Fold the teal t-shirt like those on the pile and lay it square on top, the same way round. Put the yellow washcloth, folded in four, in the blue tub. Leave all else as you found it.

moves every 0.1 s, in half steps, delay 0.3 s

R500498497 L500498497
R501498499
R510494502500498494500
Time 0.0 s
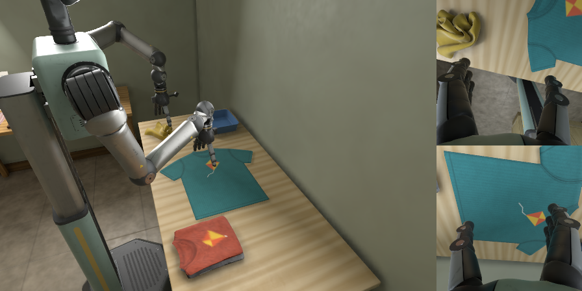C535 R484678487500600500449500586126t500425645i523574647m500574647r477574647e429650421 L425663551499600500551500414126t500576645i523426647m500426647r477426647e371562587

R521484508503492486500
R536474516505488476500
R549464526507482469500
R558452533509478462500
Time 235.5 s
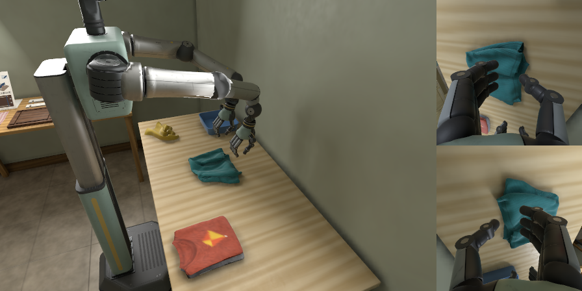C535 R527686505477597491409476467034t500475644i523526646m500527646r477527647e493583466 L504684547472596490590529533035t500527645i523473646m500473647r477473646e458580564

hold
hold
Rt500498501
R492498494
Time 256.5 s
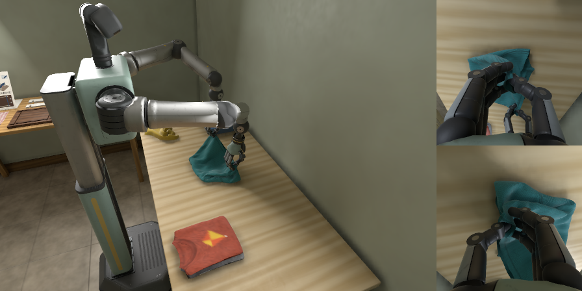C535 R517705502488599496407487466001t500494642i523507645m500513646r477506644e502600441 L491686548492600497594509534000t500506643i523497644m500488647r477497644e444584592

R488482490m500492497e502486490
R493486495
Rm500492498
hold
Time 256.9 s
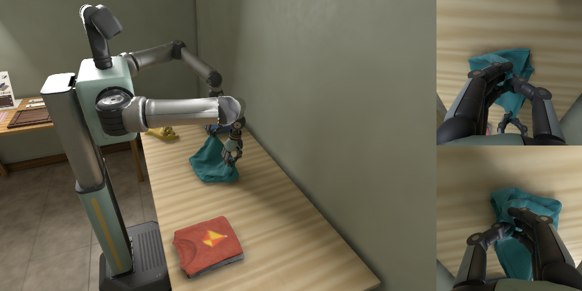C535 R514698499490599496407490466001t500494642i523506645m500513646r477505644e503593437 L491686548492600497594509534000t500506643i523497644m500488647r477497644e444584592

hold
Rt500507497r500499500
hold
R499500501
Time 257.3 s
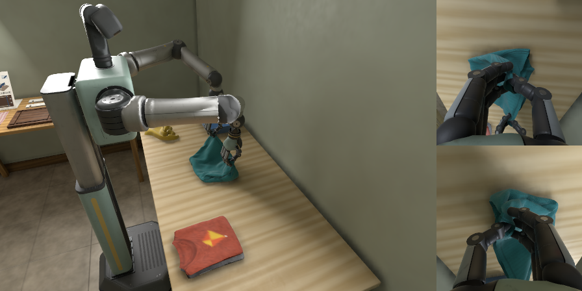C535 R514698498490599496407489466000t500494642i523506644m500512647r477505644e503593437 L491686548492600497594509534000t500506643i523497644m500488647r477497644e444584592

Ri500498500
Rm500491497
R499498499r500499500
Ri500498499
hold
R497494497 L496498498
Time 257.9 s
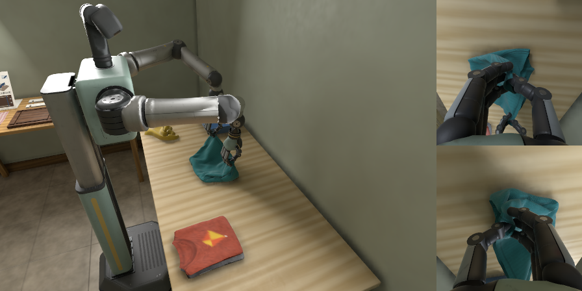C535 R514698499490599496407489466000t500494642i523505645m500513647r477504644e503594437 L491686548492600497594509534000t500506643i523497644m500488647r477497644e444584592

R492488494501500499500 L493496498
R488480490 L489492497501500499500
R484472485502500496500 L485488495
R479468484 L482488495500500497500
R479470484501500499500t500508497e501478477 L483488497
R485474487501500499500e499472487 L486490497
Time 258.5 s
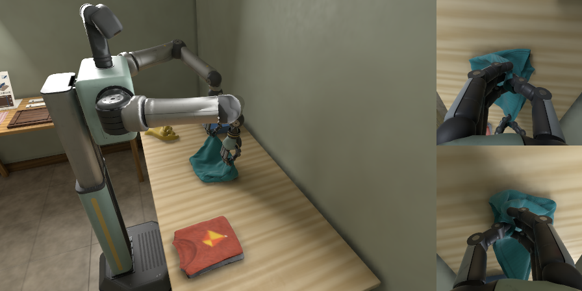C535 R513695497491600497407491466000t500494643i523505644m500513647r477504644e503591433 L490685548492600497594508534000t500506643i523497644m500488647r477497644e443583593

R489482491e499474493 L490492495
R492488494i500498500m500490497r500499500e499484499 L493496498
hold
Rt500508496
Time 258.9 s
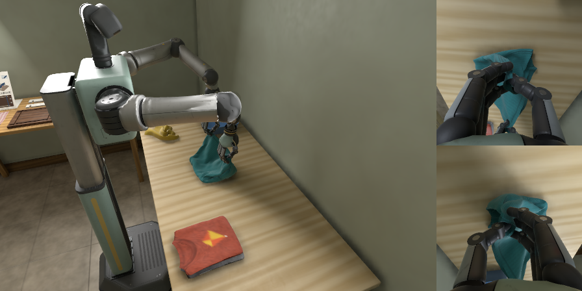C535 R509689494493600498406493466000t500495643i523505644m500513647r477504644e503586429 L487683547493600497594507534000t500506643i523497644m500488647r477497644e442582595

Ri500497499r500498499
Rm500489496
L497498497501500499500
Rr500499500
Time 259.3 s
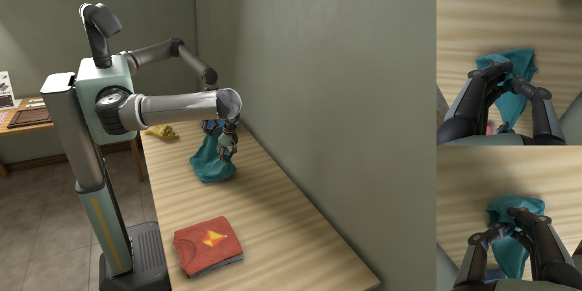C535 R509688494493600498406493466000t500495643i523504645m500513647r477503644e503585429 L486683547493600497594507534000t500506643i523497644m500488647r477497644e441582595

hold
hold
R500502508501500499500
R501508516
R502514523503500500500
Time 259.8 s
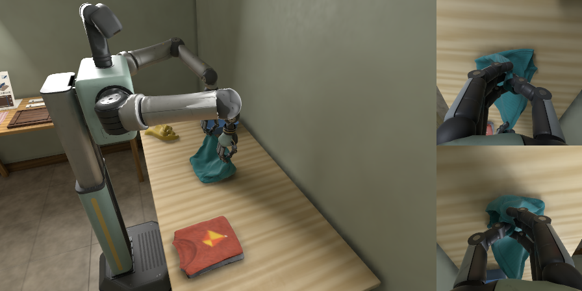C535 R509688494493600498406493466000t500495643i523504645m500513647r477502644e503585429 L486683547494600498594507534000t500506643i523497644m500488647r477497644e442582595

R503518530504500502500
R503520533506500500500
R502522531506500500500
R500524527
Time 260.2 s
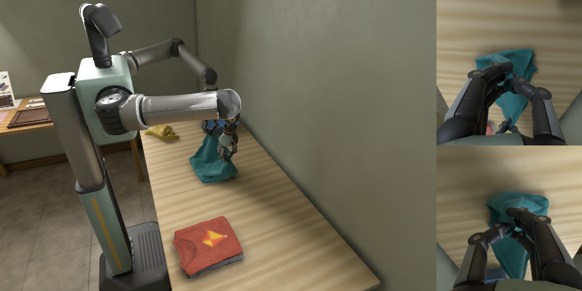C535 R510691499492600500406493465000t500495643i523504645m500513647r477502644e503587433 L486683547494600498594507534000t500506643i523497644m500488647r477497644e442582595

R499526525504500502500
R499526525
R498528524503500503500
R498528521
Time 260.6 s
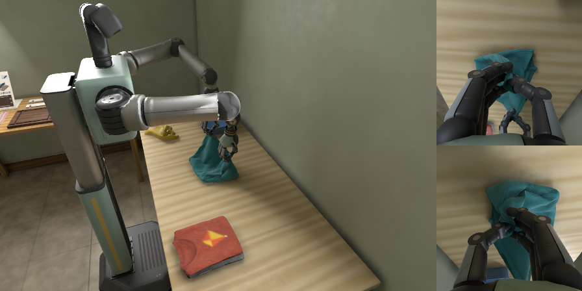C535 R510697505492600503407493465000t500495643i523504645m500513647r477502644e503592438 L486683547494600498594507534000t500506643i523497644m500488647r477497644e442582595

R498526518501500501500
R498520513
R497514508503502500500
hold
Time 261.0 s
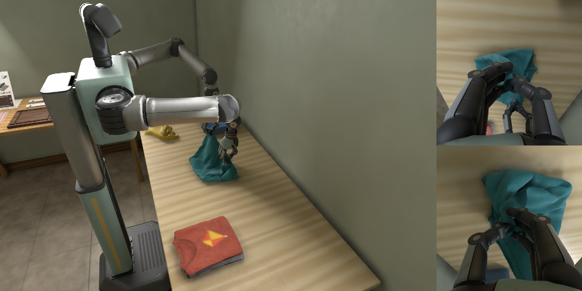C535 R510703510490599504407492465000t500495643i523504645m500513647r477502644e502597443 L486683547494600498594507534000t500506643i523497644m500488647r477497644e442582595

hold
R499498499
hold
hold
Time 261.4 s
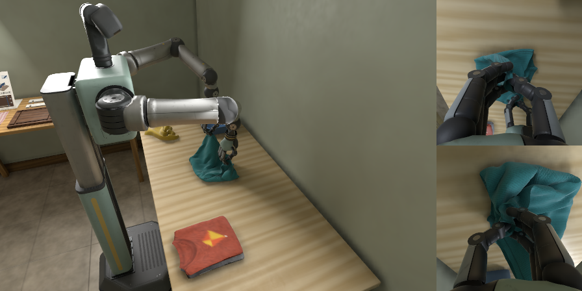C535 R510705512490599505406492466000t500495643i523504645m500513647r477502644e502598444 L486683547494600498594507534000t500506643i523497644m500488647r477497644e442582595

R503496500500498500500t500503498i500502500m500493497r500503501
R506492500499498501500t500499500i500503501m500494498r500505501
R506490500t500491502i500508502m500500499r500511502
R504492499t500494502i500505502m500497499r500506502
R501492499t500490502i500507501m500501499r500507501
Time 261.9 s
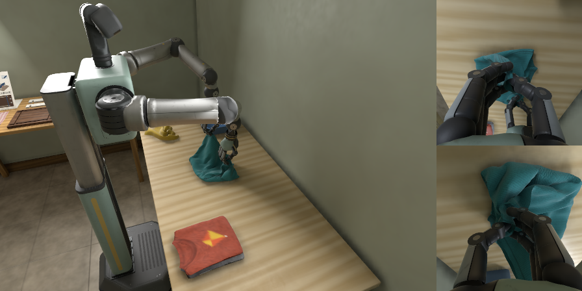C535 R511705512489599505407491465001t500494643i523506645m500513647r477504645e502598444 L486683547494600498594507534000t500506643i523497644m500488647r477497644e442582595

R501490499t500496501i500502500m500501500r500502501
R501490499t500495500i500505500m500504500r500505500
R502490496t500499500i500501500m500502500r500502500
R502488496t500496500i500504500m500504500r500504500
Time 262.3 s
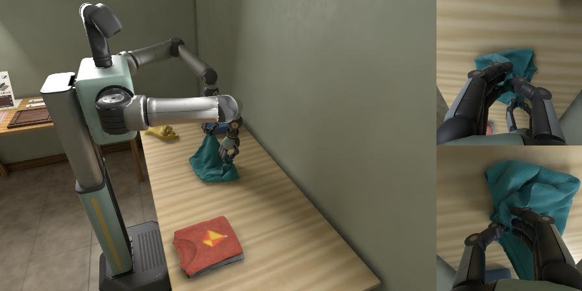C535 R512703512489599505407491465008t500486645i523512647m500512646r477512647e502597445 L486683547494600498594507534000t500506643i523497644m500488647r477497644e442582595

R500488497t500499500i500501500m500501500r500501500
R500488497t500496500i500504500m500504500r500504500
R502488496t500499500i500501500m500501500r500501500
R502486496t500496500i500504500m500504500r500504500
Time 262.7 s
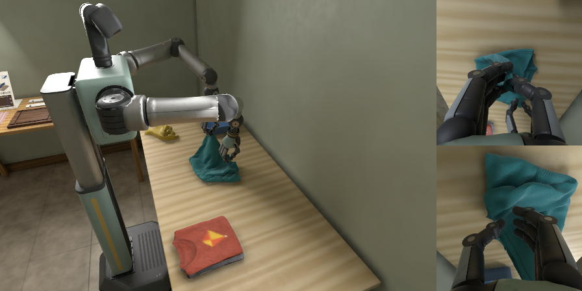C535 R513701512489599505407491465014t500483645i523515647m500515646r477515647e502596444 L486683547494600498594507534000t500506643i523497644m500488647r477497644e442582595

R500488497t500493500i500507500m500507500r500507500
R499492499t500490500i500510500m500510500r500510500
Rt500491500i500509500m500509500r500509500
hold
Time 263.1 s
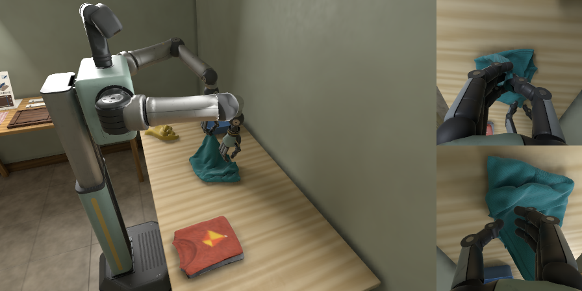C535 R513699511489599505407491465022t500480645i523519647m500519646r477519647e502594443 L486683547494600498594507534000t500506643i523497644m500488647r477497644e442582595

hold
R496490493i500501500r500501500 L492494497
R495480486500500497500t500499500i500501500 L486488494500500497500
R492468480500500494500t500496500i500504500m500504500r500504500 L478480491502500496500e493480504
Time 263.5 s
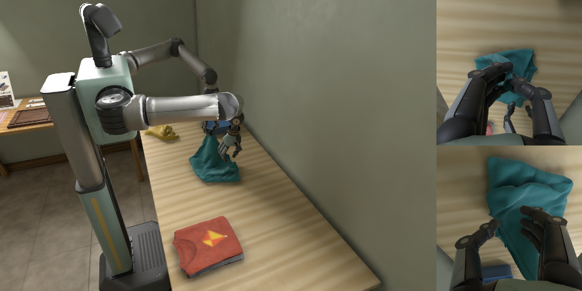C535 R513698511489599505407491465038t500471645i523528647m500528646r477528647e502594443 L486683547494600498594507534000t500506643i523497644m500488647r477497644e442582595

R490460474502500493500t500499500i500501500m500501500r500501500 L471476486502500496500e493464498
R490458471502500493500t500496500i500504500m500504500r500504500 L468474486502500496500
R491458470500500494500t500499500i500501500m500501500r500501500e500466473 L468476486502500496500
R491462476499500496500t500495500i500504500m500504500r500504500e500470476 L472478488
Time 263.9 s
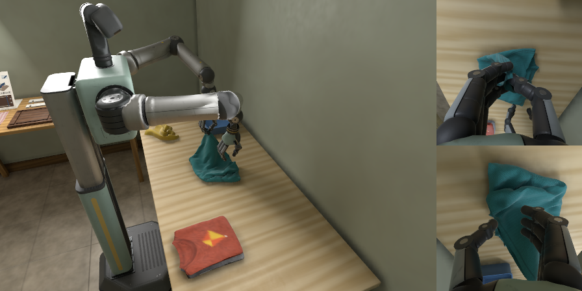C535 R512693507492600505407494465043t500469645i523530647m500530646r477530647e503590437 L482679545496600499594504534000t500506643i523497644m500488647r477497644e440577596

R492466480500500494500t500499500i500501500m500501500r500501500 L475480491500500497500
R492474483t500496500i500504500m500504500r500504500 L480484494500500497500
R495480486500502497500t500494500i500505500m500505500r500505500 L486488494
R496488493i500505500m500505500r500505500 L490492495
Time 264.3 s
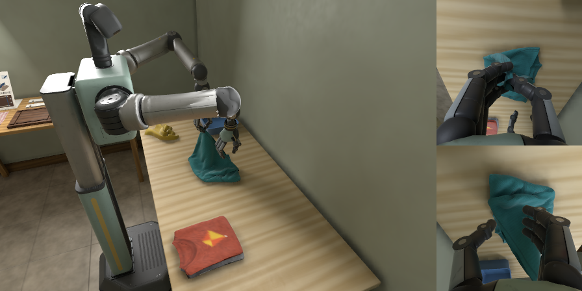C535 R511685502497600505406499465048t500466645i523532647m500532646r477532647e503584430 L477675543499600499594501534000t500506643i523497644m500488647r477497644e437574597

R497494497499500499500
hold
hold
hold
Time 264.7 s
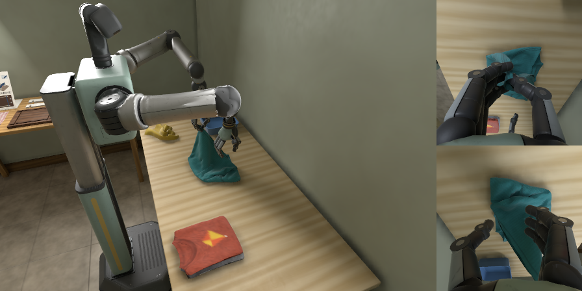C535 R510682500498600505406500466057t500462645i523537647m500537646r477537647e503582428 L475673542499600500594501534000t500506643i523497644m500488647r477497644e436573598

R501508501498500504500t500501500
R504516507497500506500t500502500i500498500m500498500r500498500
R508526514494500508500t500504499
R511532517491500511500t500501500m500499500r500499500
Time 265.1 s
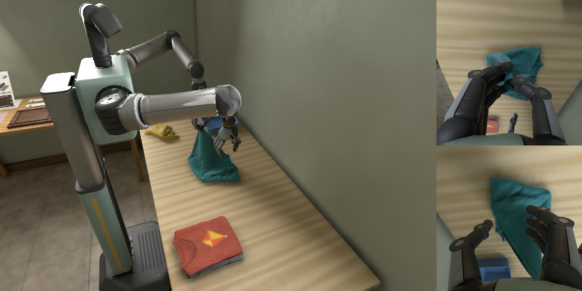C535 R510683500497600505406499465058t500461645i523537647m500537646r477537647e503583429 L475673542499600500594501534000t500506643i523497644m500488647r477497644e436573598

R512536519491500514500t500501500r500499500
R512536519492498512500t500505500i500497500m500497500r500497500
R509534516491498511500t500501500i500498500m500499500r500499500
R508528514493500510500i500499500
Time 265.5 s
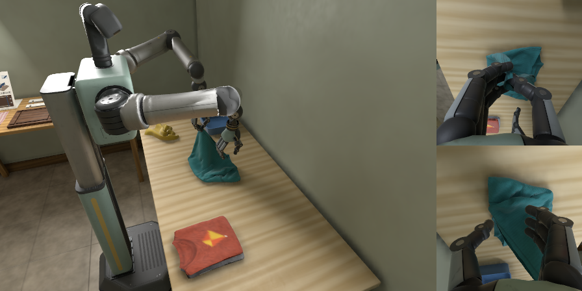C535 R513689504489599499407489466055t500463645i523536647m500536646r477536647e502587439 L475673542499600500594501534000t500506643i523497644m500488647r477497644e436573598

R507522510495500507500t500504500i500497500m500498500r500497500
R504516504497500506500t500502500i500498500m500499500r500498500
R500508503t500503500m500499500
Rt500500499m500498500r500499500
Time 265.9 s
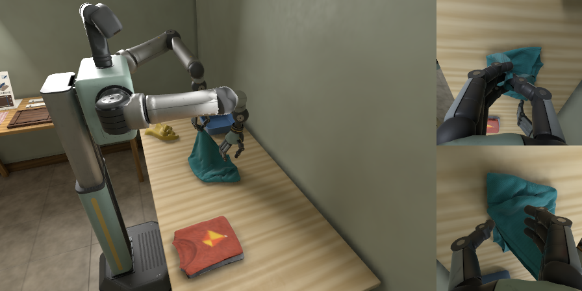C535 R515696507481598494408480466052t500465645i523534647m500534646r477534647e500592450 L475673543499600500594501534000t500506643i523497644m500488647r477497644e436573598

Rt500499500
Rt500499500
hold
hold
L490494495501500499500
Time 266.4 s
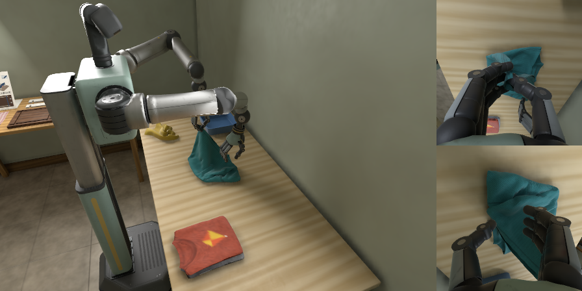C535 R515697508480598493408479466048t500466645i523532647m500532647r477532647e500594453 L475673542499600500594501534000t500506643i523497644m500488647r477497644e436573598

L480488494
L468482492
R497498497 L458480490e485484511
L452482490e486474505
L451486488500500500500e487468498
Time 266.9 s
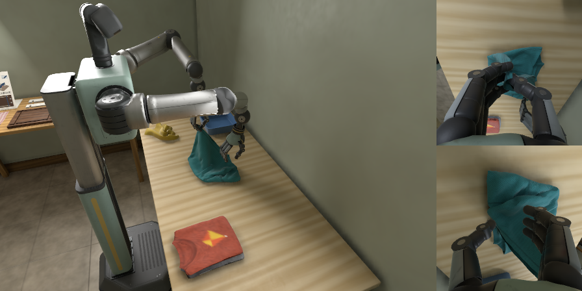C535 R515697508480598493408479466048t500466645i523532647m500532647r477532647e500594453 L472672542500600500594500534000t500506643i523497644m500488647r477497644e435572599

L451490488e487478504
L452492490e490490504
L455494490
L459496491
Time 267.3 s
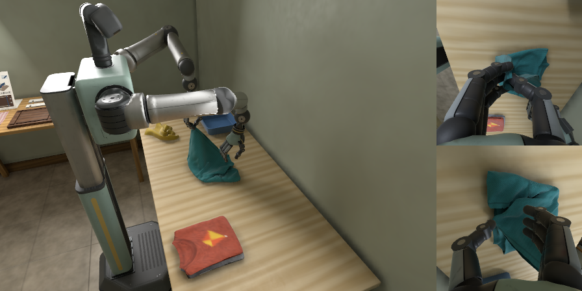C535 R515697508480598493408479466048t500466645i523532647m500532647r477532647e500594452 L462669540501600500594499534000t500506643i523497644m500488647r477497644e432566600

L466498493
L476498495
L487498495
hold
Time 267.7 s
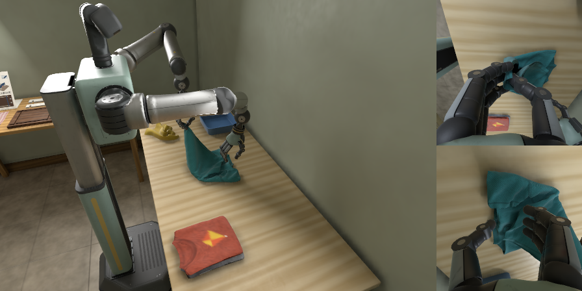C535 R515697508480598493408479466048t500466645i523532647m500532647r477532647e500594453 L453668538500600500594499534000t500506643i523497644m500488647r477497644e430566601

hold
hold
hold
hold
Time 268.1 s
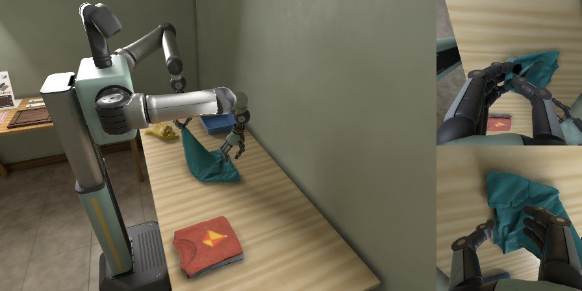C535 R515697508480598493408479466048t500466645i523532647m500532647r477532647e500594453 L451668538500600500594500534000t500506643i523497644m500488647r477497644e430566601

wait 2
R499494499 L499500499
R499488499e498488507 Le503498500
R497480497e498480507 Le507494499
R497474497e498478507 Le510492499
R499472499e498476507 L497500497e513494499
R499468499e498472507 Le513494499
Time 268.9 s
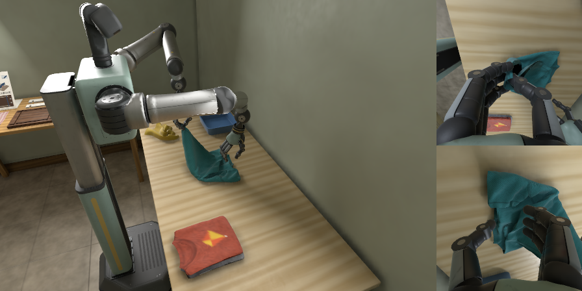C535 R515696508480598493408479466048t500466645i523532647m500532647r477532647e500591453 L451668538500600500594500534000t500506643i523497644m500488647r477497644e431565600

R497462500e498468507 Le513492499
R497460497e498464504 Le513490499
R497458497e498462504 Le513490499
R497456497e498462507 Le511490498
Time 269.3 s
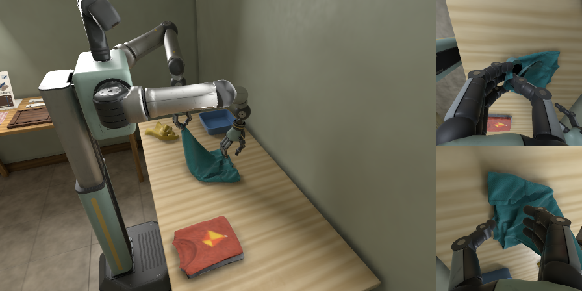C535 R515689508480598493408479466048t500466645i523532647m500532647r477532647e500584453 L451668538500600500594500534000t500506643i523497644m500488647r477497644e434563600

R499456499e498462507 Le510490499
R499458499e498464507 Le510492499
R496460498e498464507 Le510490499
R496462498e498464507 Le510488496
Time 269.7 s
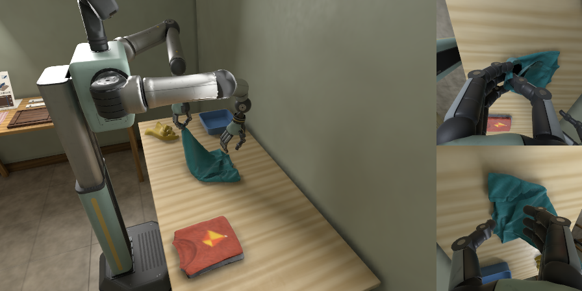C535 R515680508480598493408479466048t500466645i523532647m500532647r477532647e500575452 L451668538500600500594500534000t500506643i523497644m500488647r477497644e436560599

R497466497e498468507 L499498499e507490499
R499470499e498474507 Le504492499
R499476499e498480507 Le503494500
R497482497e500486506
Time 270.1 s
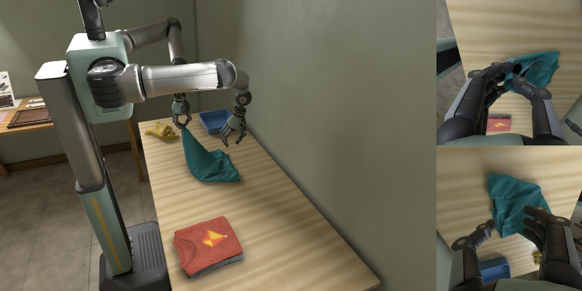C535 R515672508480598493408479466048t500466645i523532647m500532647r477532647e500567453 L451668538500600500594500534000t500506643i523497644m500488647r477497644e438558599

R499486499 L499496499
hold
hold
hold
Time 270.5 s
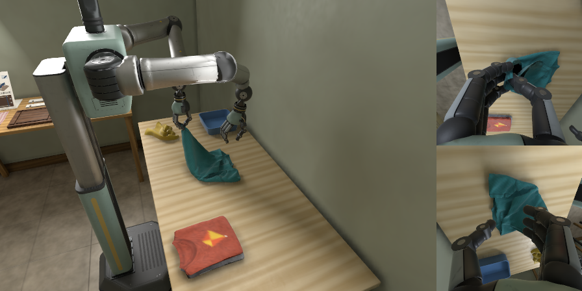C535 R515668508480598493408479466048t500466645i523532647m500532647r477532647e500563453 L451668538500600500594500534000t500506643i523497644m500488647r477497644e439557598

hold
R497498497
hold
R497498497 L496498498
R493498493 L487500495500502500500
R486500488500500497500 L476502492500504500500
R481502482502500496500 L462506489500508500500
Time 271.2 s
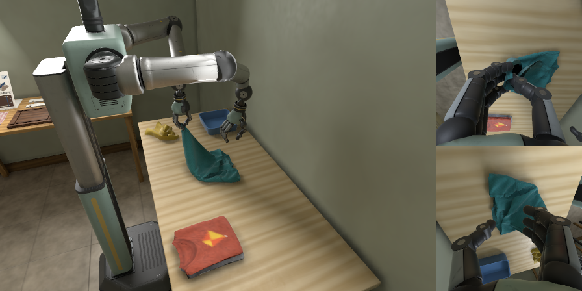C535 R515667508480598493408479466048t500466645i523532647m500532647r477532647e500563453 L451668538500600500594500534000t500506643i523497644m500488647r477497644e439557599

R475504476502500496500 L452510487501512499500
R473504473502500496500 L448514482500514500500
R473504473502500496500 L451516483500512500500
R473506473502500496500 L451518485500512500500e510522490
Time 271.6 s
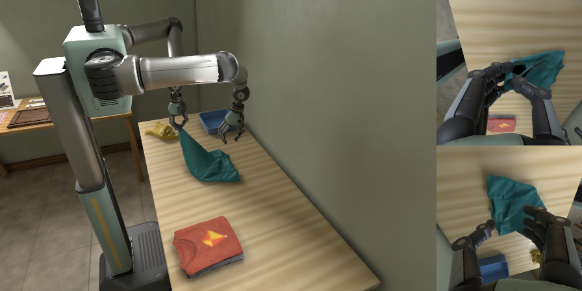C535 R512668505482598494408481466048t500466645i523532647m500532647r477532647e501563447 L444670536500600500596500529000t500506643i523497644m500488647r477497644e440559598

R473506473502500496500 L454520488500514500500e512518489
R473504473502500496500 L455522487500514500500e510526488
R474504475502500496500 L457526486500514500500e503546494
R474504475502500496500 L458530487500516500500e493562501
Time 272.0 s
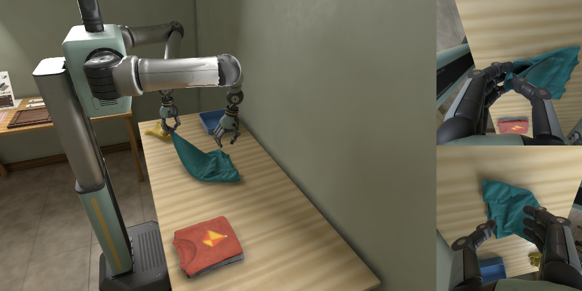C535 R506670499486599495407485466048t500466645i523532647m500532647r477532647e503563439 L434674533500600500598500519000t500506643i523497644m500488647r477497644e442564595

R474504475502500496500 L458532487500516500500e494558497
R471506475502500496500 L459534489500516500500e496552490
R471506475502500496500 L462538489501516499500e495556494
R474506475502500496500 L465540489501516499500e483566499
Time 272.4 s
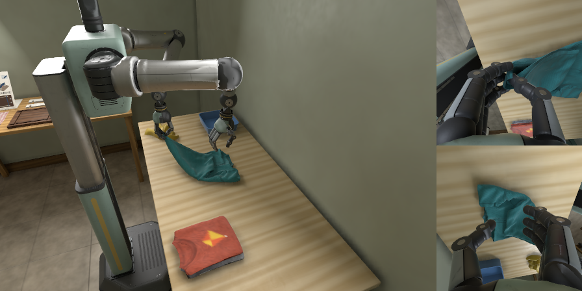C535 R501671494489599496407488466048t500466645i523532647m500532647r477532647e503563432 L425680531500600500600500508000t500506643i523497644m500488647r477497644e442576594

R474504475502500496500 L467540487500516500500e477562502
R473504476502500496500 L469540490500516500500e474556505
R473504476503500494500 L472540490500516500500e469556507
R473506473502500496500 L473542492500518500500e469552504
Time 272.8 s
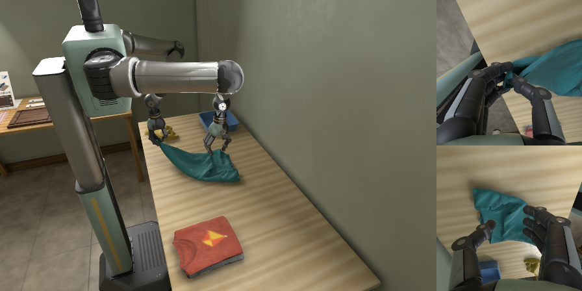C535 R496672489492600497406492466048t500466645i523532647m500532647r477532647e503564427 L418689528500600500600500495000t500506643i523497644m500488647r477497644e440589593

R473506473502500496500 L475544491501518499500e467550509
R473506476502500496500 L476546492500518497500e459548508
R473506476500500494500 L478546493500518500500e461542508
R474506478500500494500 L482544495500516500500e463538507
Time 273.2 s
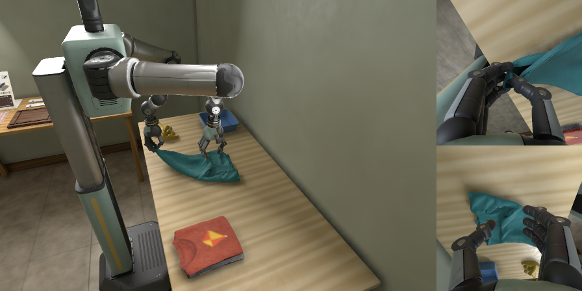C535 R490674483496600499406496465048t500466645i523532647m500532647r477532647e503565422 L413699526500600500598500482000t500506643i523497644m500488647r477497644e433601593

R478502479 L486540494499514499500e460534510
R482502484501500499500 L487532495499512499500e469522507
R486502488501500499500 L492522497500508500500e484512504
R492502491 L496510498500504500500
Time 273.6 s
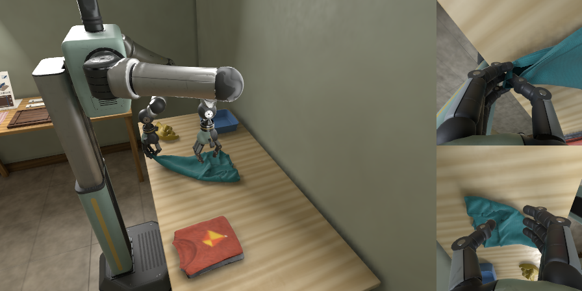C535 R485675479499600499406499465048t500466645i523532647m500532647r477532647e503566418 L409709525500600500595500470000t500506643i523497644m500488647r477497644e425610594

R496500496
L497500500
hold
hold
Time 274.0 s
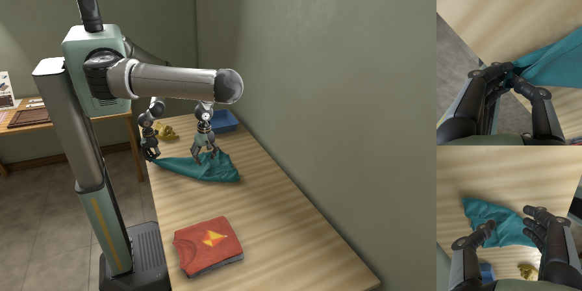C535 R484676477500600500406500465048t500466645i523532647m500532647r477532647e503566417 L408712525500600500594500467000t500506643i523497644m500488647r477497644e423612595

R494498508499494499500
R491500517499486499500 L499498499
R488504528500476500500
R483506538500468500500t500501500i500499500
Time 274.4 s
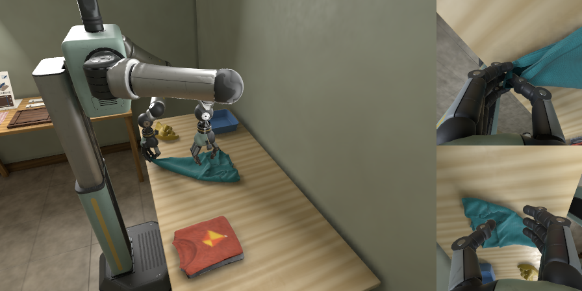C535 R483676478500600500407500464048t500466645i523532647m500532647r477532647e503566418 L408712525500600500594500467000t500506643i523497644m500488647r477497644e422612595

R480506540501466499500m500499500r500499500
R482508539501466499500
R482510539500464500500
R480512540500464500500
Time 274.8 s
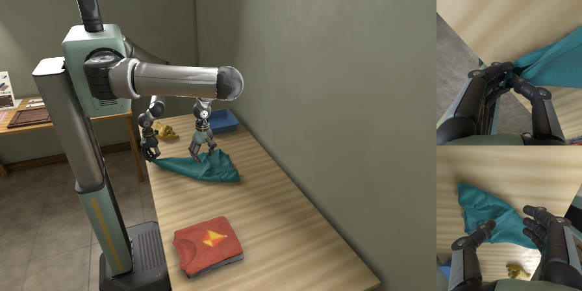C535 R481677485500600500417500445048t500467645i523532647m500532647r477532647e503567427 L408712525500600500594500467000t500506643i523497644m500488647r477497644e423612595

R481514542500466500500
R481516542500466500500i500499500r500499500
R480516540500466500500e492506551
R480516540501466499500e491504549
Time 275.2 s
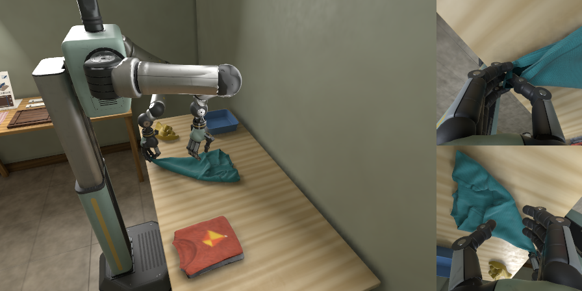C535 R477680494500600500434500425047t500467645i523532647m500531647r477532647e503569437 L408712525500600500594500467000t500506643i523497644m500488647r477497644e423612595

R480518540501466499500
R479520542500466500500
R481520542500466500500
R481520542501466499500
